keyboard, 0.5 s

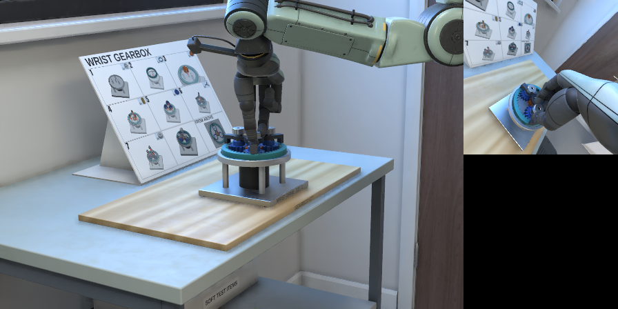R 37 306 1435, 0 100 2, 25 -2 97, 16, tips 18 38 148, 31 73 150, 7 73 149, -13 52 67. Camera 451, 0 24 97, 100 2 0

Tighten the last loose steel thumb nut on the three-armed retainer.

> f1 q15 z3 thumb -4 -19 5 index 1 10 3 middle 0 7 2
